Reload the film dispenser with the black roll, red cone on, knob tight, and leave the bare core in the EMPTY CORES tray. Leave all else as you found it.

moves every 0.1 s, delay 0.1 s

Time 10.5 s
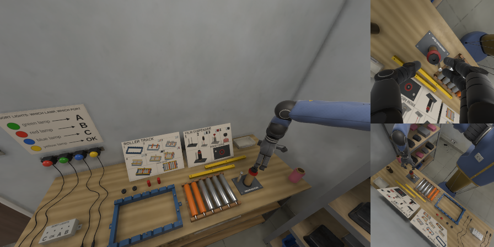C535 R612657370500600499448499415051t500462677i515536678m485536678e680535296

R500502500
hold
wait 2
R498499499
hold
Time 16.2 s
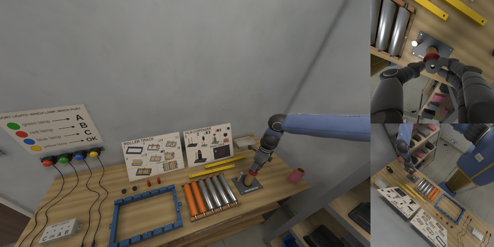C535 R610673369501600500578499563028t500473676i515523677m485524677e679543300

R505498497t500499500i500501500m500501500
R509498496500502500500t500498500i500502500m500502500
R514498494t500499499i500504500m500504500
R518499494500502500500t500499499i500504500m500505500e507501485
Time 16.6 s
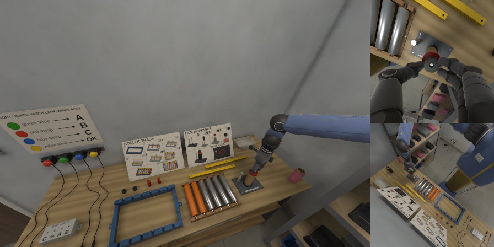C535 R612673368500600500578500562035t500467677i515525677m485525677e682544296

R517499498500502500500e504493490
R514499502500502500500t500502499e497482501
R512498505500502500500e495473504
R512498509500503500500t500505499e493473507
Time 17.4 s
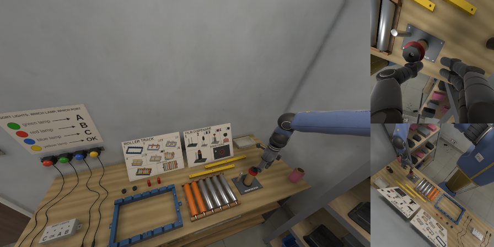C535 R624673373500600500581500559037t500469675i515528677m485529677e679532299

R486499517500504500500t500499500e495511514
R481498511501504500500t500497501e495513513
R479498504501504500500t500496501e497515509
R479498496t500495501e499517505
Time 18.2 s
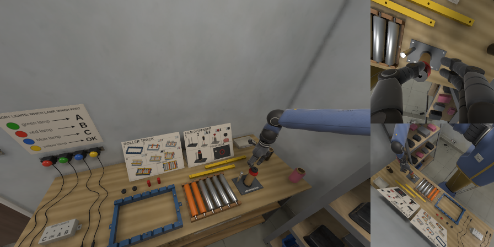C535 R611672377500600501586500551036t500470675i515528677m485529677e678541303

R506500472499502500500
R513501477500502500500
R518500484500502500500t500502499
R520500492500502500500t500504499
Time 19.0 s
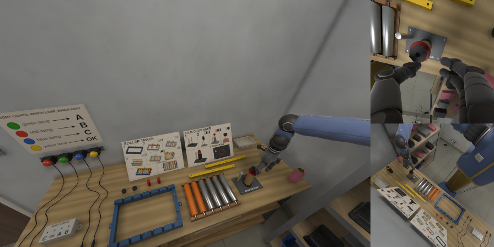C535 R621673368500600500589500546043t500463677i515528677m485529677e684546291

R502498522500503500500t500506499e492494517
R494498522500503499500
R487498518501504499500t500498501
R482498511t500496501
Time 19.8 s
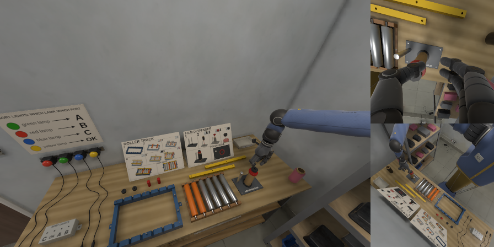C535 R616673379500600500592500539033t500473674i515528677m485529677e678543302

R488499477500502500500t500490502
R496500471500502500500t500492502
R504500473500502500500t500497501e511503480
R511500478500502500500
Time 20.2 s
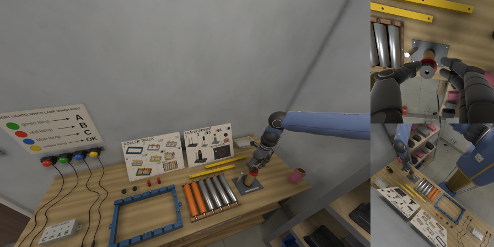C535 R612673372500600500593500535043t500463676i515528677m485529677e680544299

R516499484499502500500t500503500
R519499491499502500500t500505499
R520499498500502500500t500506499
R519498505500503500500t500507499
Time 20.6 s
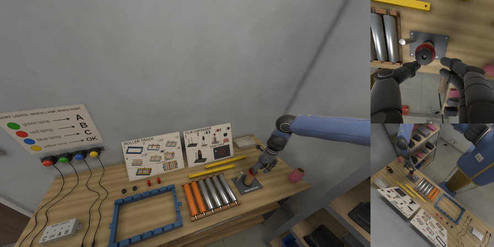C535 R618673366500600500595500532045t500461677i515528677m485529677e684546290

R516498512500503500500t500508499
R510498519500503499500t500508498
R503498523501503499500t500506499
R498498518501503499500
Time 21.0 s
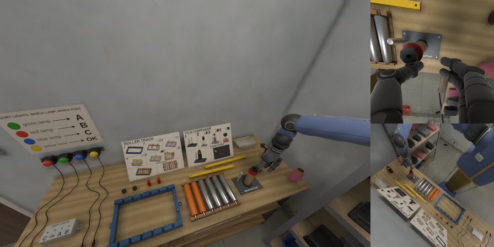C535 R624673370500600499595500530036t500470675i515528677m485529677e684546291

R497498508t500499500
R498498501500501500500t500497501
Rt500495501
Rt500494501
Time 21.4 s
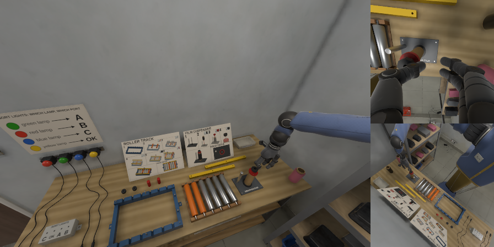C535 R625673374500600499596500528033t500473675i515528677m485529677e683545293

Rt500493501
R494499502t500493501e498496505
R488499509500502500500t500493502
R482498511t500491502
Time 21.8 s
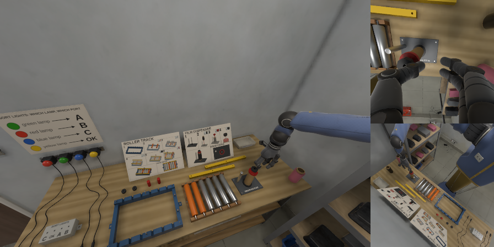C535 R624673375500600500596500527034t500472674i515528677m485529677e682545294

R477499507500502499500t500490502
R477499498500502499500t500490502
R477499490500503500500t500490502
R482498483t500492502
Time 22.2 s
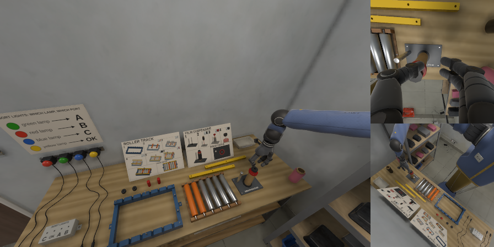C535 R617673378500600499597500524038t500468675i515528677m485529677e679543301

R488499477500502500500t500495501
R496499476500502500500
R502499476500502500500t500502500e508503484
R508499480500502500500t500504500
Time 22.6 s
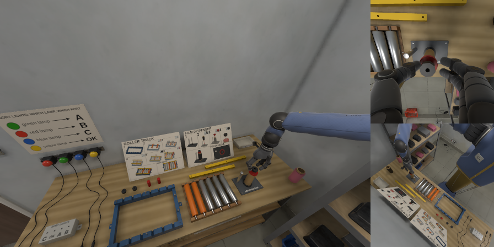C535 R612673371500600500598500520046t500460677i515528677m485529677e680544299

R514499484500502500500t500506499
R518499490500503500500t500507499
R520498496500503500500t500507499
R519498505500503500500t500508498
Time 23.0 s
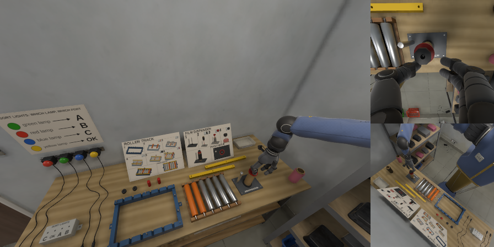C535 R618673364500600500599500517044t500462677i515528677m485529677e684547290

R517498512t500508498
R510498517500502500500i500502500m500501500
R504498521500503499500
R496498521500503499500
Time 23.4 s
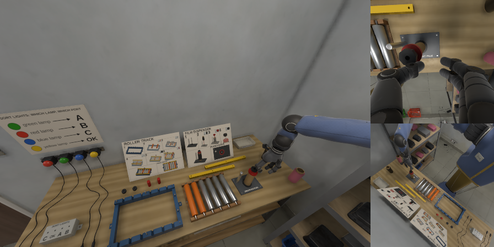C535 R624673368500600500599500514036t500471675i515528677m485529677e685547289

R489498519500503500500t500497501e491493520
R483498514501503500500t500496502
R479498508501503499500t500494502
R477498500500503499500t500493502
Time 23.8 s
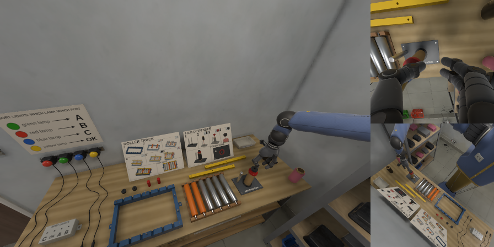C535 R622673376500600500599500510034t500473674i515530677m485530677e681544296

R477498492500502500500t500491502
R480498484500502500500t500490502
R485499476500502500500t500490502
R493499473500502500500
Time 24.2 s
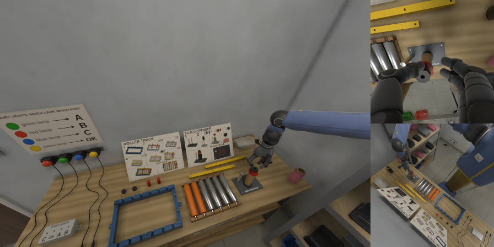C535 R614672374500600500600500506041t500467676i515530677m485530677e679544299

R501499475500502500500
R508500479500502500500t500502499
R513500484499502500500t500504499
R517499490499502500500t500505499
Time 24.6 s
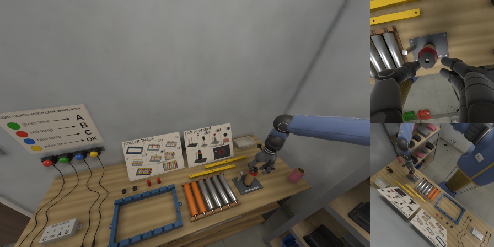C535 R614672366500600501600500503046t500461677i515530677m485530677e683546294

R519498496500502500500t500506499e506502484
R518498503500503500500t500507499
R516498512500503500500t500506499
R511499516500503499500t500503500
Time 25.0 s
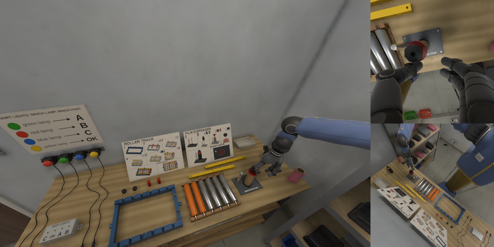C535 R621673364500600500600500500040t500467676i515530677m485530677e686548287

R505499520500503499500
R497498520500503499500t500499501
R490498518500503500500t500497501
R484498513501503500500t500495501
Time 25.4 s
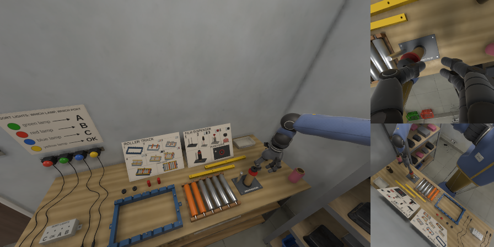C535 R624673372500600499600500495035t500473675i515530677m485530677e683546293

R480498508t500494501
R478498500501502499500t500493501e493495514
R477498493500502499500
R480499485500502500500t500495501
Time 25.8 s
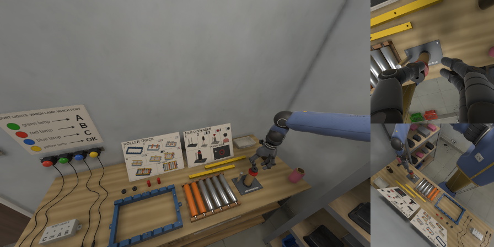C535 R618673375500600500600500492037t500470675i515530677m485530677e680545297

R485499479500502500500
R489499481
R489498491t500504499
R490498499t500504499
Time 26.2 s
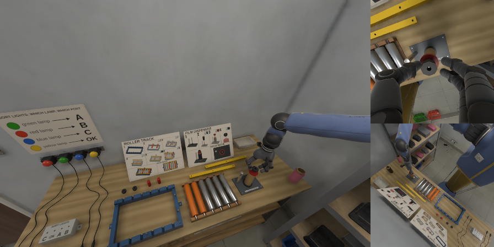C535 R611672369500600500599500489043t500464676i515530677m485530677e681544299

Rm500501500
Ri500502501m500502501
R498498498t500500501
Rt500499501i500501501m500501501
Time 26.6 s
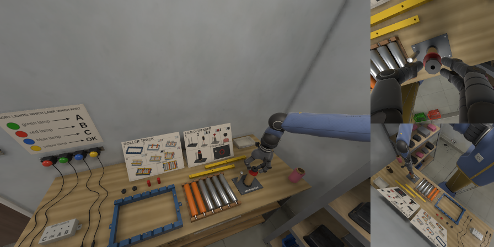C535 R610672369500600500599500489041t500467676i515530677m485531677e680544300

Rt500507500i500492500m500492500
R499498499500499500500t500503499i500498499m500497499
R499499500500498500500t500513496i500490497m500490497
R498499500500497500500t500504500i500496500m500496500
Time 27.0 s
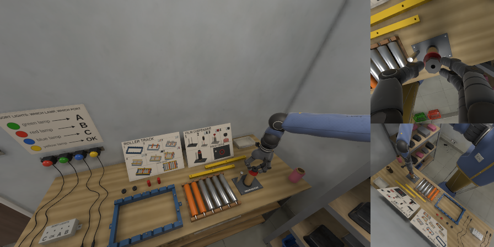C535 R609672369500600500600500490034t500471676i515527677m485527677e680544300

R498498499500493500500t500497501i500502501m500502501
R499497498500487500500t500507498i500494499m500494499
R499498498500477500500t500519493i500485495m500485495
R499497498500467500500t500524490i500481493m500481493e500496499
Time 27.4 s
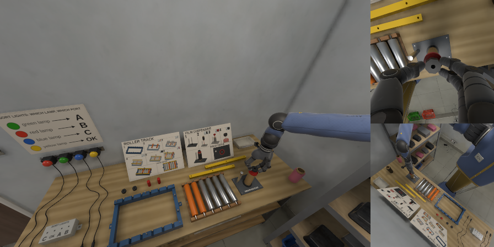C535 R609672369500600500600500500031t500472676i515526678m485526678e680544300

R499496499500460500500t500525490i500480493m500480493
R499495499500458500500
R499497498500469500500t500525490i500479493m500479493
R499498498500485500500
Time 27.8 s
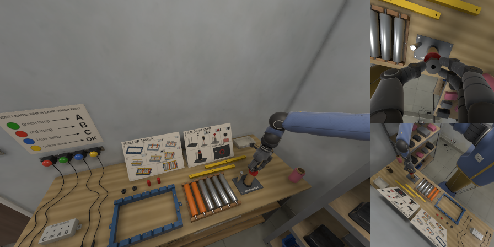C535 R609671369500600500586500551026t500476675i515525677m485525677e680543299

hold
R499498499
hold
R499493499
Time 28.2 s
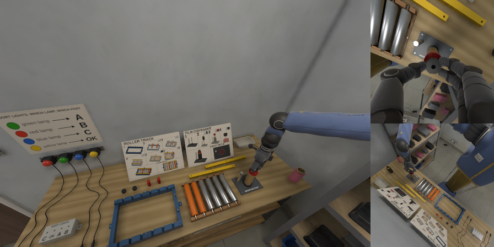C535 R609671369500600500578500562026t500476675i515524677m485524677e680543299

R499486499501501499500
R503484505501502499500
R509486515500505500500e499495501
R518496526499509500500e495495509
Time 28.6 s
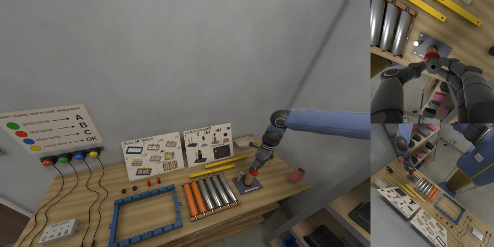C535 R610667370500600501579499561026t500476675i515524677m485524677e680542298

R525506537500512500500
R528516542500515499500
R529524541501518499500
R526530538501519500500
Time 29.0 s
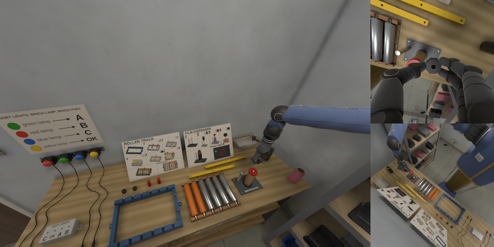C535 R621671387500600499590500545026t500476675i515524677m485524677e676542306

R525535534501519500500e488513522
R522540531502519499500e486516524
R519544527502519499500e485521524
R515547521502517499500e485526523
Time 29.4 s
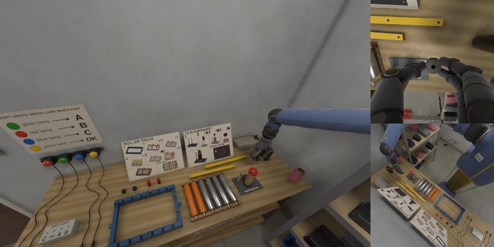C535 R630684400500600499598500522026t500476675i515524677m485524677e672546314

R511548515501515499500e486528522
R506543508502511499500e488524517
R502534502502507500500
R500521500
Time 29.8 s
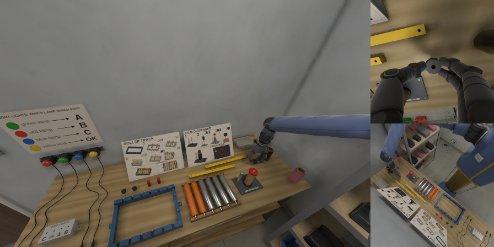C535 R636704406500600498600500501026t500476675i515524677m485524677e666555322

R499515498501501500500
R499508498
hold
hold
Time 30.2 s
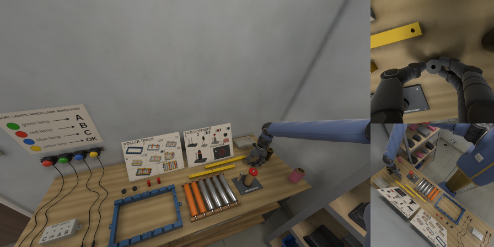C535 R636712407500600500600500497026t500476675i515524677m485524677e664560324

hold
Rt500518493i500485495m500485495
Rt500505499i500495499m500495499
R499497499t500499500i500501500m500501500
R499495499t500498500i500502500m500502500
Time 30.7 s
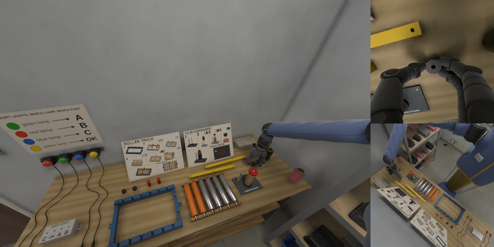C535 R636713407500600500600500498027t500475675i515525677m485525677e665560324

R499488499t500498500i500503500m500503500
R499478498t500496500i500505500m500505500
R496463494t500486500i500515500m500515500
R492453489t500483501i500517500m500517500
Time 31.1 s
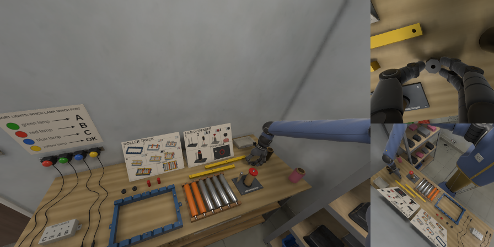C535 R636708407500600500600500497034t500471676i515528678m485528678e666558322

R487448482i500512500m500513500e513478482
R482449476500499500500m500506500
R478451471499495500500
R476455467499492500500
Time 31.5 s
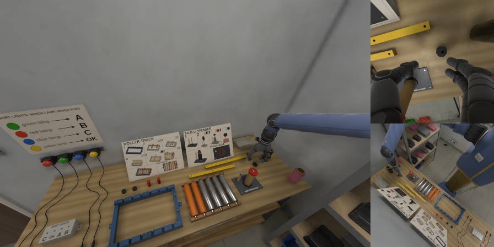C535 R631689400500600501600500498066t500455677i515543678m485544678e672549313

R473459463499490500500
R472464460498489500500
R470470458498489500500e507491485
R468478457498489500500
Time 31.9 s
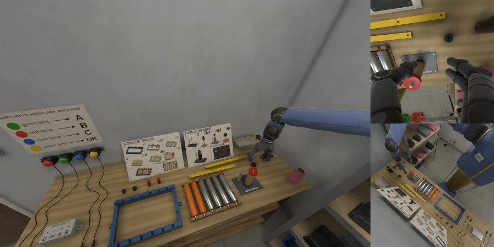C535 R621672386500600502599499511067t500455677i515544678m485544678e678545303

R472491462499491500500
R479505470499494500500
R488520483498497500500
R495528493
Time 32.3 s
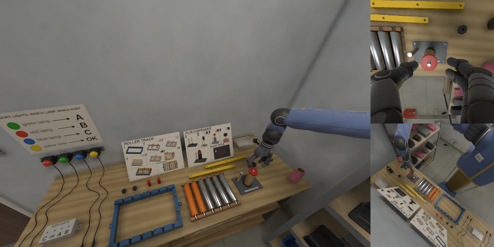C535 R611667372501600502597499523067t500455677i515544678m485544678e680543299

R498525498499499500500
R499516498e499503503
R499507497e502501498
hold
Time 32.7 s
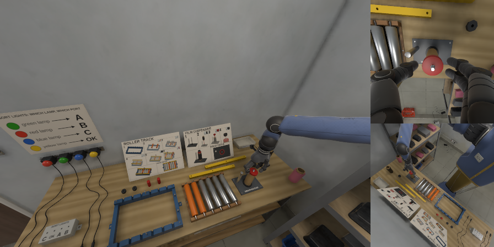C535 R609678369501600499597499525067t500455677i515544678m485544678e679546302

R499500498
hold
hold
hold
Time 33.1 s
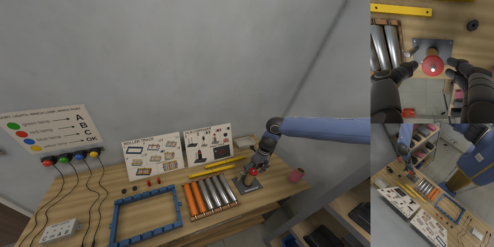C535 R609679370501600500597499525067t500455677i515544678m485544678e679546302

Rt500504500i500496500m500496500
Rt500512500i500488500m500488500
Rt500512500
Rt500506500i500494500m500494500
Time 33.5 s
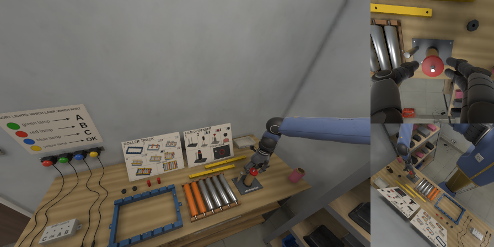C535 R609679370501600500597499525059t500459677i515540678m485540678e679546302

Rt500507498i500495499m500495499
Rt500518495i500487497m500487497
Rt500528490i500479494m500478494
Rt500528489i500478493m500477493
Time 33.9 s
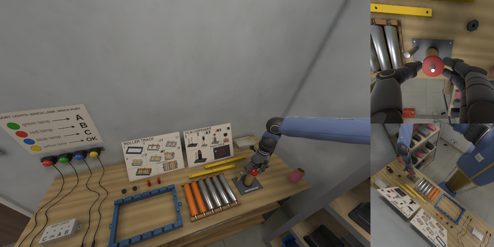C535 R609679370501600500597499525045t500466676i515533678m485535678e679546302

R499496499t500529489i500477493m500475493
R499488499
R499479498501500501500
R499472498
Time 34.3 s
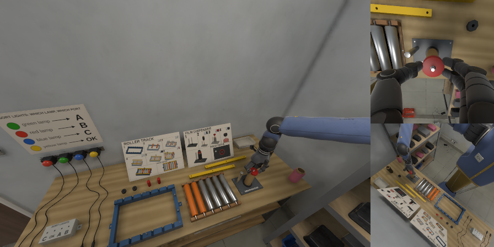C535 R609677370501600500597499525043t500467676i515532677m485534678e679546301

R499468499
R501470501
R505477502499501499500e502493495
R517491507499504500500e502497494
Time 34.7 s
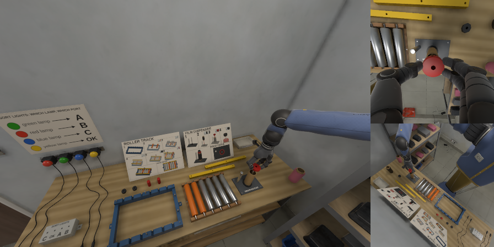C535 R610666370500600501597500525043t500468676i515532677m485534678e681544297

R529504514499506500500
R539518517500509500500
R544527519500511499500
R544533519500512499500
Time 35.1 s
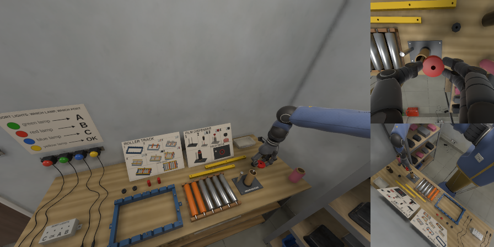C535 R621667375499600500599501517043t500468676i515532677m485534678e683544294

R541537518501511499500e499510504
R536541516501509499500e498510507
R533544515502507499500e495512512
R527548512501504499500
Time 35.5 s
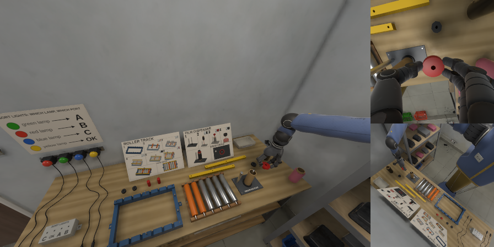C535 R638682383500600499600500502043t500468676i515532677m485534678e681548296

R521547509
R512540505
R505529502
R501519499
